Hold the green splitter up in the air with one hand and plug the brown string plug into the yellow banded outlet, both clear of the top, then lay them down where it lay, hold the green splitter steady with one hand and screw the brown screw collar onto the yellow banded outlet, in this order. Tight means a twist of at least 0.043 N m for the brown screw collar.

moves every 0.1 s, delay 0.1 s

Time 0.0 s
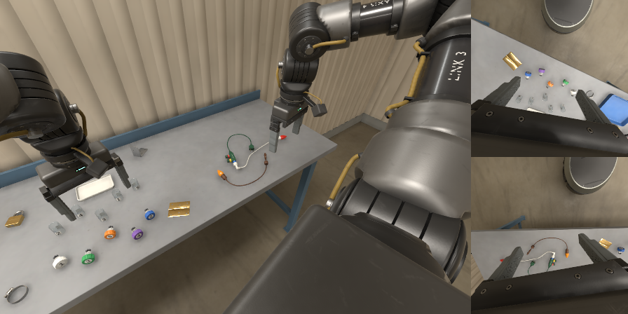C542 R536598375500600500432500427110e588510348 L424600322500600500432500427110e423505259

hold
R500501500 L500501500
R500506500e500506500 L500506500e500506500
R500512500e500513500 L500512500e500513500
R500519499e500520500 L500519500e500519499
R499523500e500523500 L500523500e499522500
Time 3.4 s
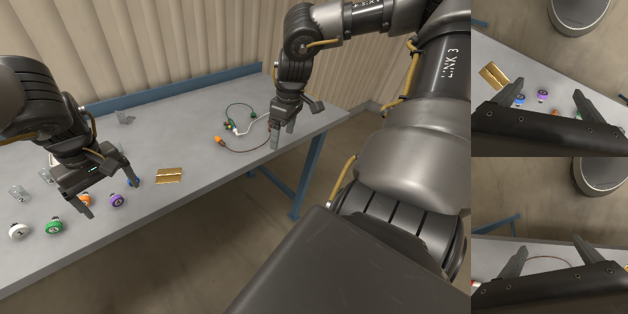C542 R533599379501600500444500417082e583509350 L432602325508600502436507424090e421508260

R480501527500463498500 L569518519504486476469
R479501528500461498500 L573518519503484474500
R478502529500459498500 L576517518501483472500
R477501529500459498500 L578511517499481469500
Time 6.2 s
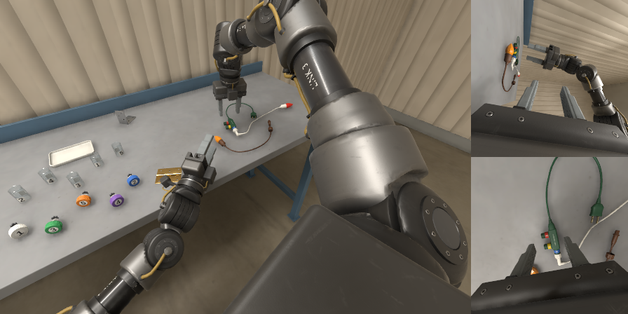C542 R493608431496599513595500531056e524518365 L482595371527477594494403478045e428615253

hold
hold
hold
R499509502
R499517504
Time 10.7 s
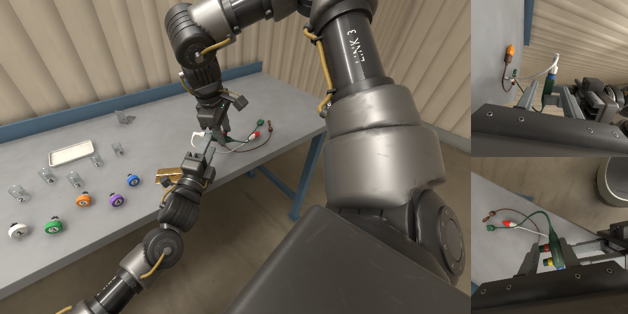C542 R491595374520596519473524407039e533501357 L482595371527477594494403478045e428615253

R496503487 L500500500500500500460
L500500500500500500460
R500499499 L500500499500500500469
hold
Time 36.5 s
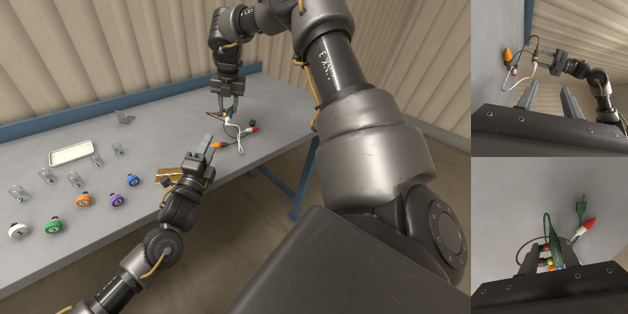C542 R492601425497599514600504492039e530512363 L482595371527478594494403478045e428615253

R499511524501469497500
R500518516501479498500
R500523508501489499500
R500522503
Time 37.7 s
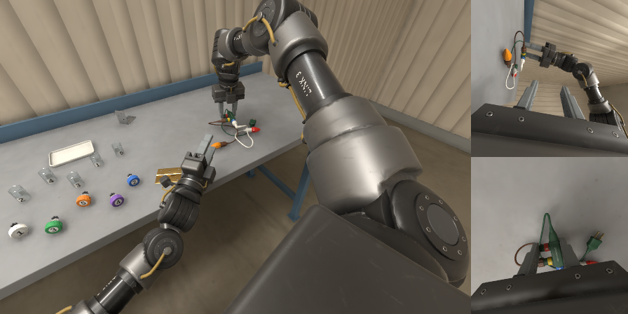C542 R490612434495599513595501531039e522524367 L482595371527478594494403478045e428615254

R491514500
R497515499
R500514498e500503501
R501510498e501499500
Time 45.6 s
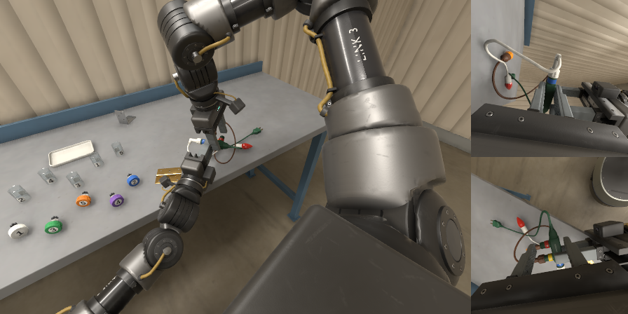C542 R488592369517597518475522406054e532500355 L482595371527478594494403478018e428615253

R493487506494462497500
R493495510493452496500
R494499511493448495500
R494498511494447493500
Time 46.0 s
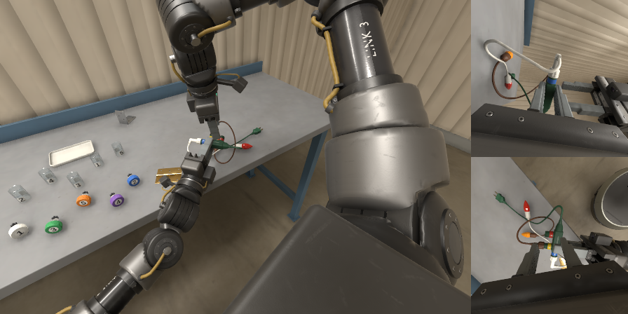C542 R486586371512598518520516403042e535497354 L482595371527478594494403478018e428615253

R494498511496448492500e499498499
R495499511498452493500
R496501510499458494500
R497502508500467495500
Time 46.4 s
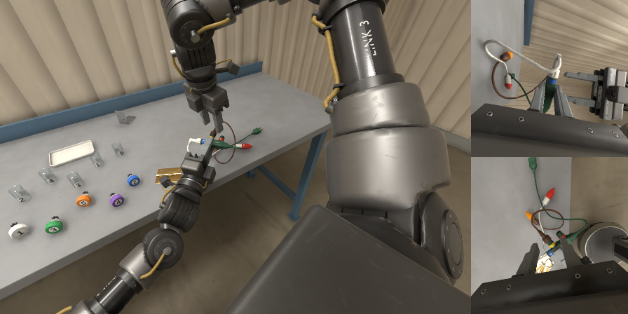C542 R483586376509598519579505438042e535496353 L482595371527478594494403478018e428615253

R497501505500475496500
R498501503500484497500
R499500502
hold
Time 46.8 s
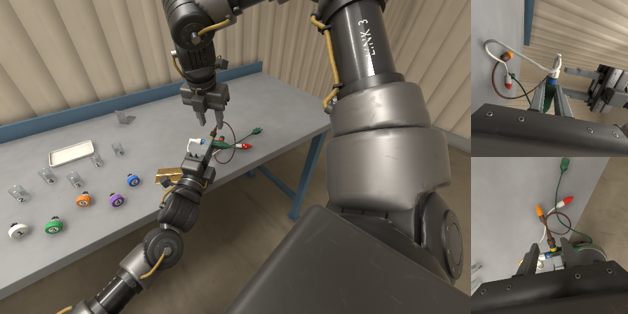C542 R482586378507597521596500471042e534496353 L482595371527478594494403478018e428615253

hold
hold
hold
hold
R502505499500500501483
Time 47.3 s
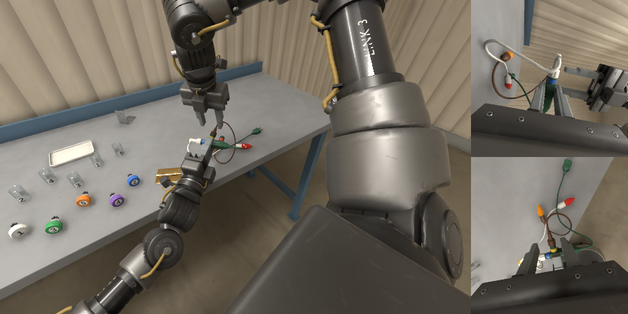C542 R482586378507597521596499472042e534496353 L482595371527478594494403478018e428615253

R504510499
R505514500
R504515502
R505513501
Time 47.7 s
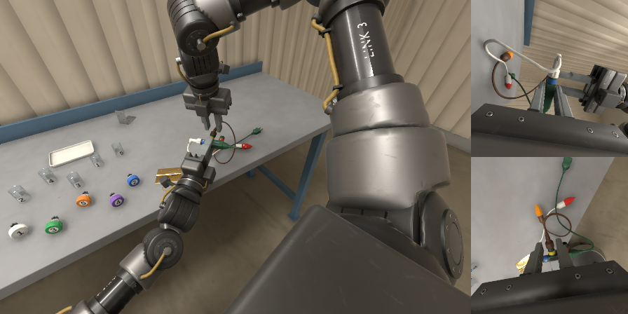C542 R484590378506597521596500472025e535497354 L482595371527478594494403478018e428615253

R506511500
R505508500
R504510501
R503516503
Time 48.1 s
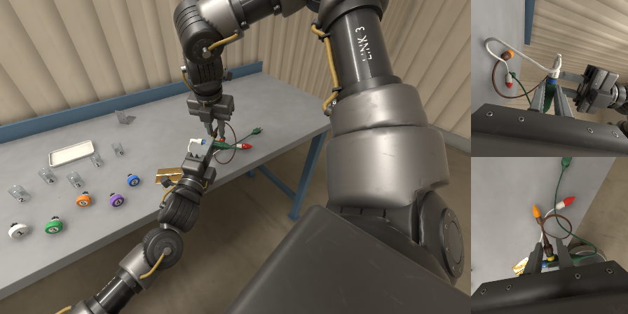C542 R485594379505597522596501472026e536500356 L483595370528478593494402479018e428615253

R503524505
R503528506e496519512
R503527506
R503521504
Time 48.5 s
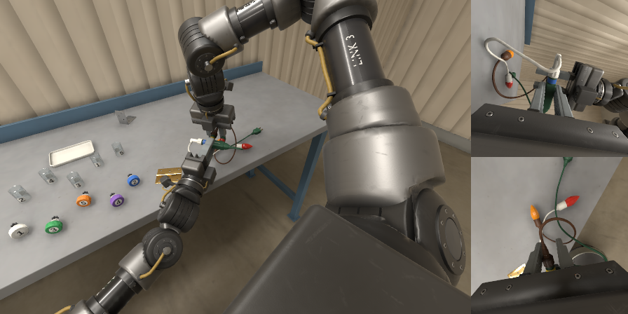C542 R486603381506598521596501472026e535504359 L483595371528478593494402479018e428615253

R501513502
R494506503
R487502504
R487497503
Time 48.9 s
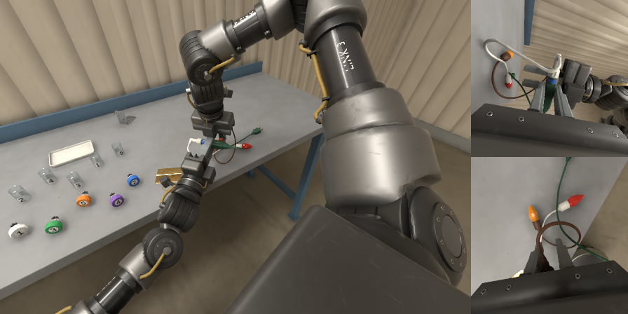C542 R485608382506597521596500472025e533508361 L482595371527478594494403478018e428615253

R493492500e499502501
R497483497e506500500
R499476495e507494497
R498472494
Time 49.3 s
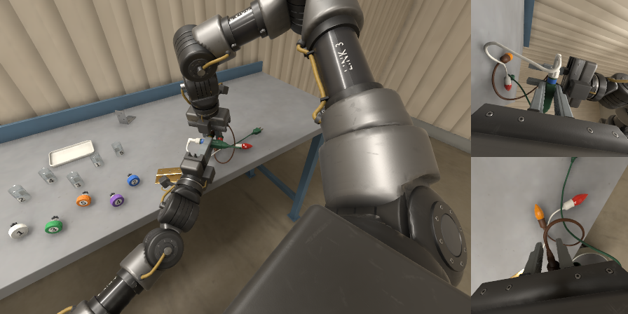C542 R482604382506597521596500472026e532508361 L481595371526477594494403478018e428615253

R497472493
R496478495
R499485496
R507493496
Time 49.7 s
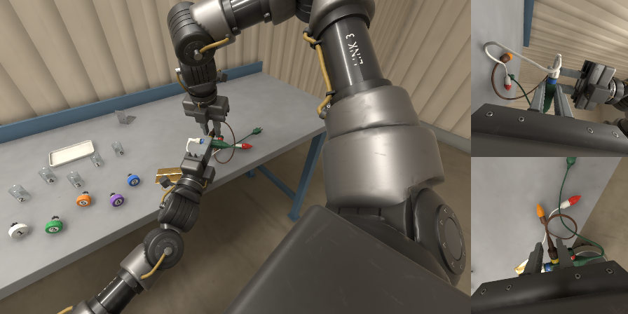C542 R482595380506597521596500472026e534504359 L481595371526477594494403478018e428615254

R513497495
R513502496
R507507499
R503516502
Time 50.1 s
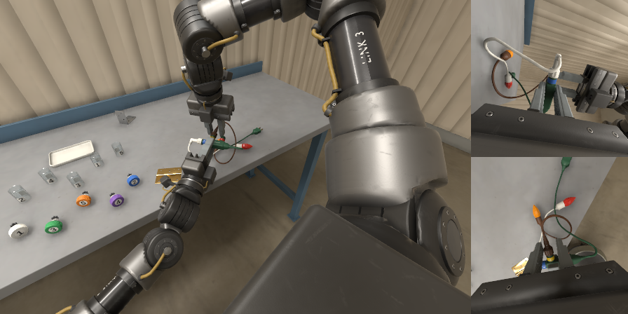C542 R485594379505597522596501472026e537503358 L483595370528478593494402479018e428615253

R502524505
R503528506
R504527506
R504521504
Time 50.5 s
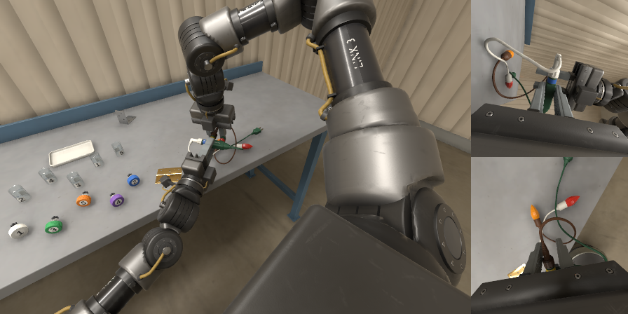C542 R486603381506598521596501472026e536507360 L483595370528478593494402479018e428615253

R502514503
R493507504
R486502505
R487497503
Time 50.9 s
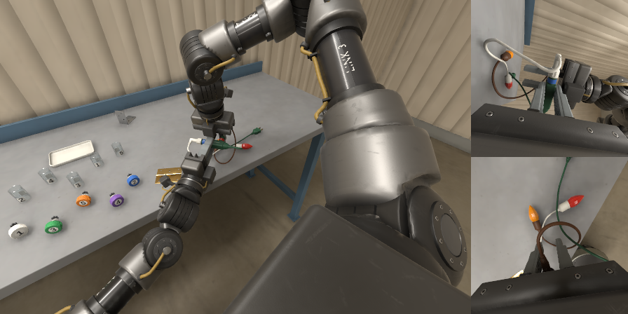C542 R484608382506598521596500472025e534510362 L482595371527478594494402479018e428615253

R493492500e497498499
R497483496e503494497
R498476495
R497471493
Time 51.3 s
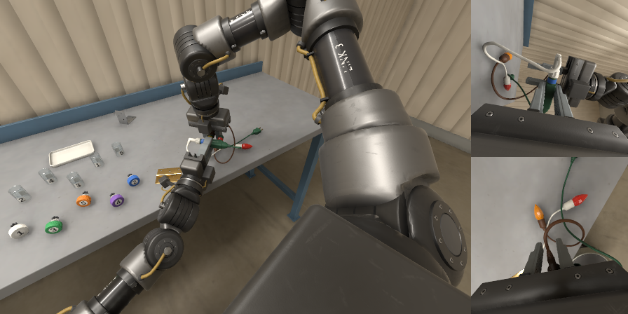C542 R482604382506597521596500472026e532509362 L481594371526477594494403478018e428615253

R496471493
R496476494
R498485497500500500496
R502494497
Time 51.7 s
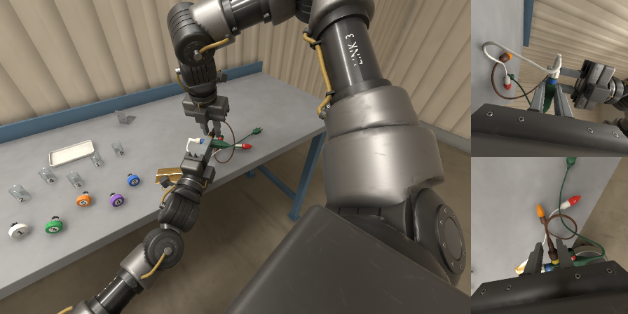C542 R482595380506597522596500472026e534504359 L481594371526477594494403478018e428615253

R506499497
R505501496
R502501496
hold
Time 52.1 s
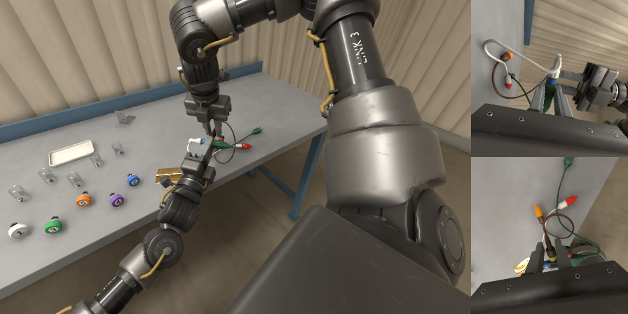C542 R483594379506597522596500472022e535503358 L482595371527478594494403478018e428615253

hold
hold
R501500500500500500478
hold
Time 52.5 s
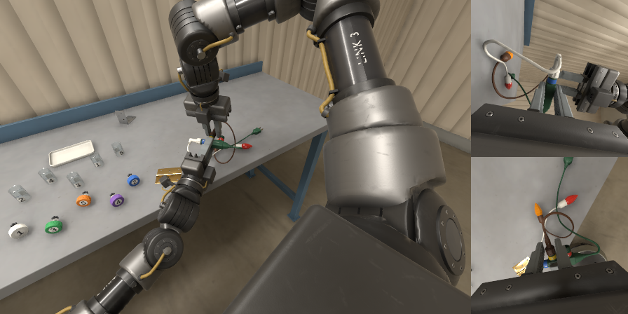C542 R483595379506597521596500472022e535503358 L482595371527478594494403478018e428615253

hold
hold
R500499500500501498500
R501499499499501495500
R500500499498502493500
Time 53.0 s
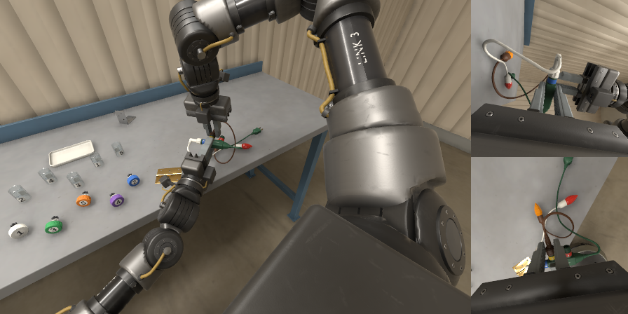C542 R483595379507597521596500472017e535503358 L482595371527478594494403478018e428615253

R500500499497502492500e479502499
R500500500498502493500
hold
hold
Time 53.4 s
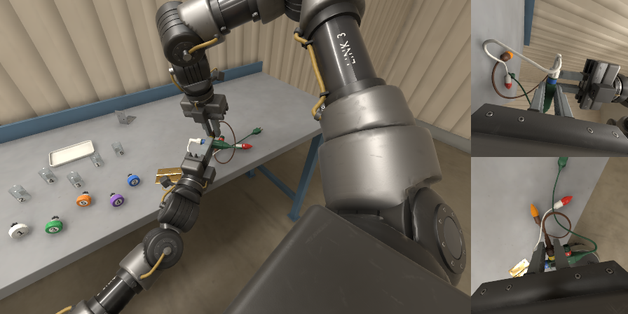C542 R483595379516597518595490470017e528503357 L482595371527478594494403479018e428615253

hold
hold
R500500499500500499510
R500500499500500499508
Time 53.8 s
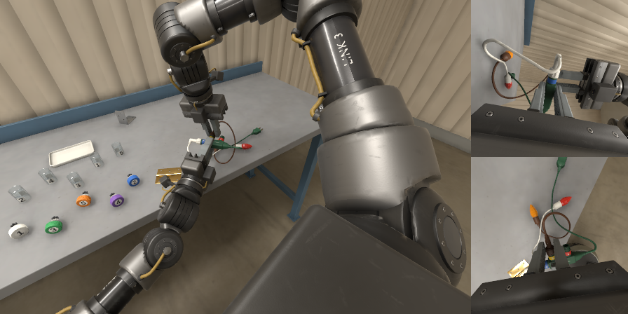C542 R483595379517597518595489470017e527503357 L482595371527478594494403479018e428615253

hold
hold
R500498500
R499489499e502498499
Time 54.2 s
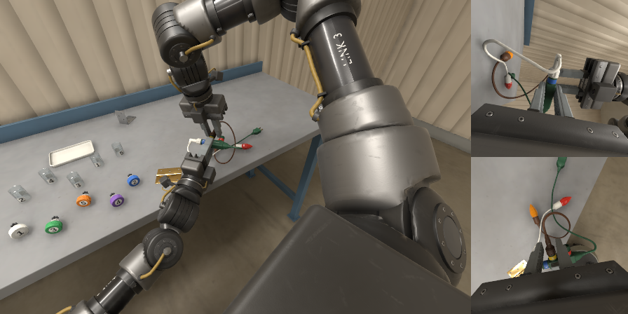C542 R483595378518597518595488470025e527503357 L482595371527478594494403478018e428615253

R498479498500502500529e503496498
R498476496500509502500
R499480494501519504500
R501489491503534507500e507491494
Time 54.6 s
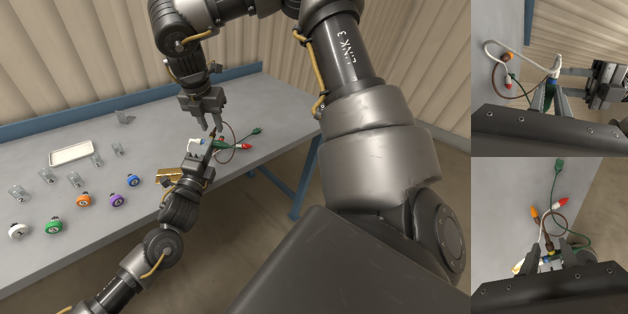C542 R483589378518597517593489466045e528502356 L482595371527478594494403478018e428615253

R504497488504545509500e510490494
R505501487506551510500
R506502488508551509500
R506502489509552508500e506496497
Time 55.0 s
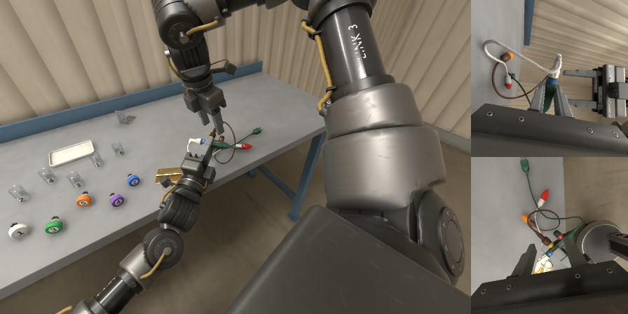C542 R484586374515598514563501422054e531498354 L482595371527478594494403478018e428615253

R506502489510551506500e501493495
R506501490510546504500
R506503491509539502500
R506510496506527501500
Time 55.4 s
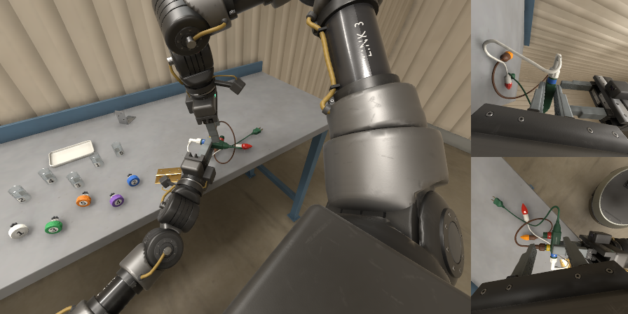C542 R486587370516597517499517401054e532497353 L482595371527478594494403478018e428615253

R505517500503516501500
R505521502
R505519503
R503512502500500500500
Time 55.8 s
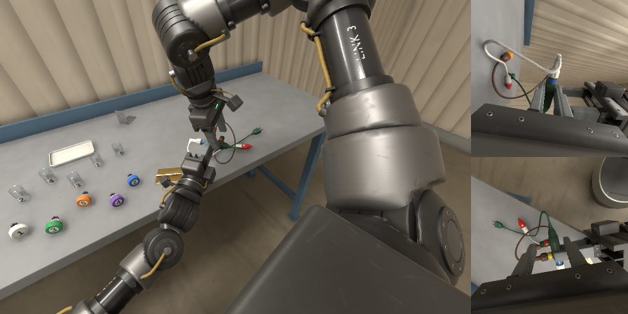C542 R489592369520597517473522406054e531500355 L482595371527478594494403479018e428615253

R501504501500500500460
R500500499500500500460
R500499499500500500460
R500500499500500500460
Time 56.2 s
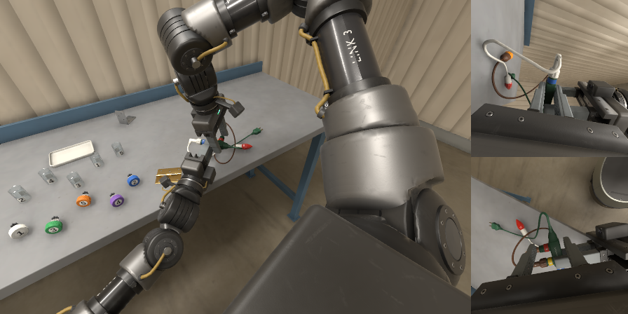C542 R489596370520597517473522406050e531501356 L482595371527478594494403478018e428615253

R499500500500500500460
hold
hold
R500499499
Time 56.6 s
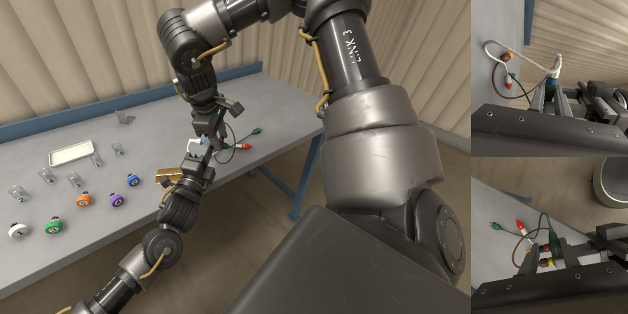C542 R489596370520596517473522406039e530501356 L482595371527478594494403479018e428615253

hold
hold
hold
L500500500500499500527
hold
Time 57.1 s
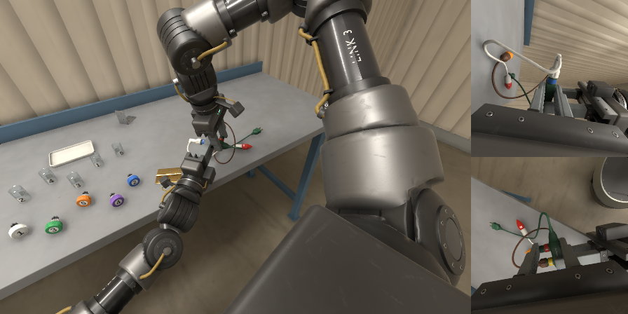C542 R489596370520596517473523406039e530501356 L482595371527478594494403478018e428615253

hold
hold
hold
hold
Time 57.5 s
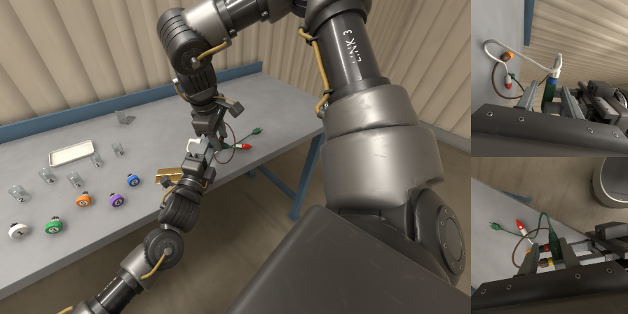C542 R489596369520596517473522406039e530501356 L482595371526478594494403478045e428615253

R502499505
R504497513
R507494524500499500500
R509492533500498500500
R509493539500492500500 L500499498
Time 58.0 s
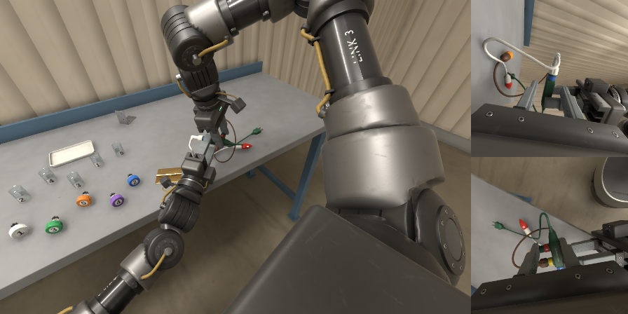C542 R491595374520597517473522406039e532502357 L482595371526478594494403478045e428615253

R507496540499483500500 L498497493
R503501539498472500500e511508506 L496496488
R500504535497465500500 L495495483
R499507533497461500500 L494494479
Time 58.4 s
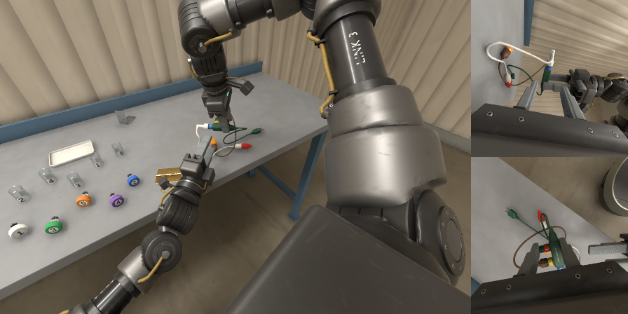C542 R493593389516597518494520402039e536503358 L481594368526478594494403478045e426616252

R498507532497460499500 L493492476
R498507532497460499500 L492492475
R498506531497460498500 L494493478
R499507531497460498500 L495495483
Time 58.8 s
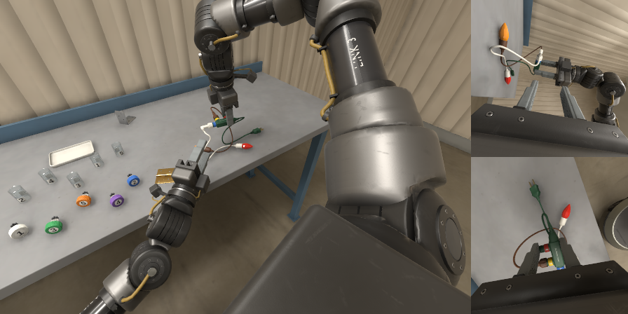C542 R492596402507598519544514412039e538506360 L479592359526478594494402479045e420618247

R499507531497460497500 L497496488
R499507531498460497500 L498498492
R499506531499460497500
R499506531499460497500
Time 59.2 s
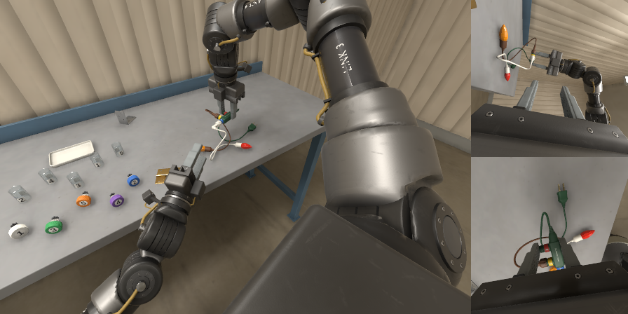C542 R492599415501599517584508447039e535509362 L477590354526478594494402479045e417620243

R499507532499460496500
R499507532500461496500
R499507530501462496500
R500510524501469497500
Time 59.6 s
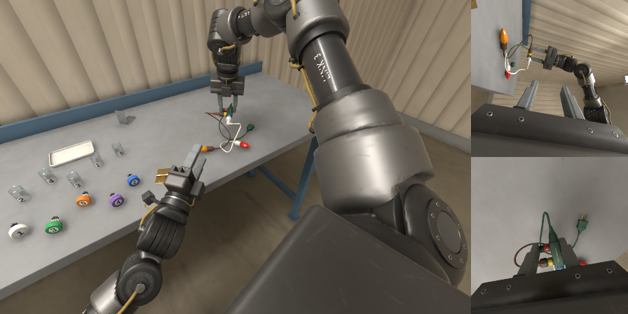C542 R492602427497599514600503498039e527514363 L477590354526478594494403478045e417620243

R501518515501479498500
R501523508501490499500
R500522503500496500500
R499515501
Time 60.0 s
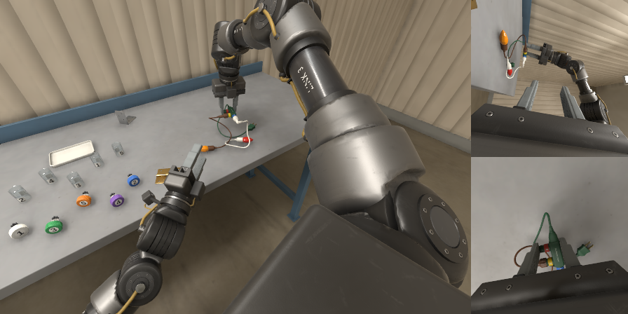C542 R492608434496599514595500530039e522521365 L477590354526478594494403478045e417620243

hold
R500502499
hold
hold
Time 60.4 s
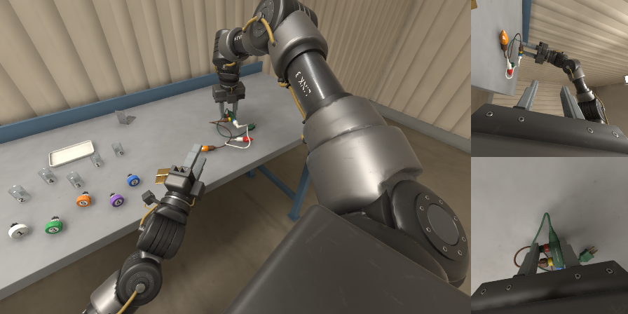C542 R492612435496599514595500531039e522523366 L477590354526478594494403478045e417620243

hold
R506505501
R511510503
R513514503
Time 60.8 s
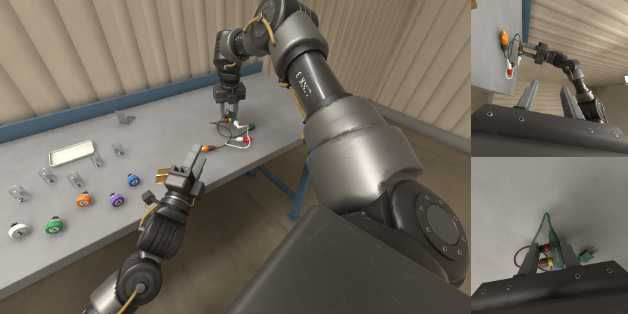C542 R493613435496599514595500531039e522524367 L477590354526478594494403478045e417620243

R510514503
R505513501
R501512500
R500507499
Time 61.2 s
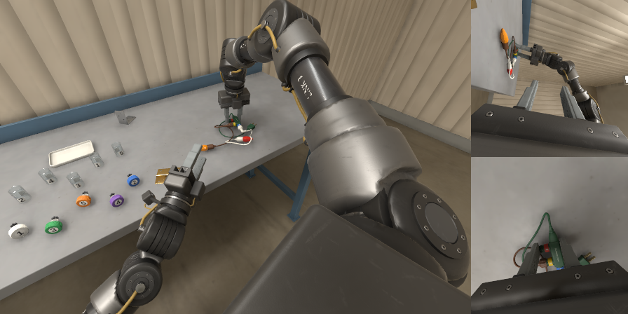C542 R496619436496599514595500531039e524527368 L477590354526478594494403478045e417620243

hold
hold
R500501500
hold
